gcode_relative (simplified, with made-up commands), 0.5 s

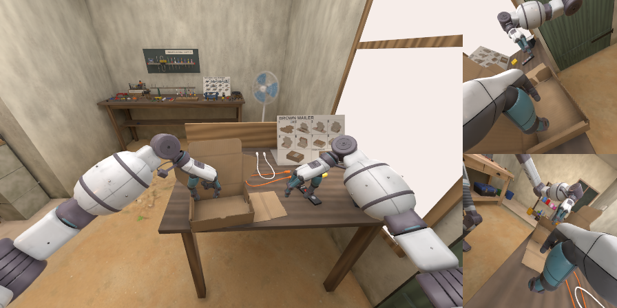R 727 -271 911, -5 24 -97, -17 96 24, 47, tips 22 10 153, 21 101 154, 8 54 93. L 703 100 929, 0 1 -100, -17 99 1, 30, tips 21 -23 153, 22 -93 154, 9 -54 93. Base. Head 0 31. Camera 227 -1 1413, 85 0 -52, 0 -100 0

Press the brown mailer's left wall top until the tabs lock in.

T1 G91 G1 X0.0 Y0.0 Z0.0 A0.0 B0.0 C0.0 S20.3
T1 M100 (thumb) 0.0 15.4 0.1
T1 M100 (index) 1.2 -12.9 0.1
T2 G91 G1 X-10.1 Y55.3 Z-25.8 A0.0 B0.0 C0.0 S29.9
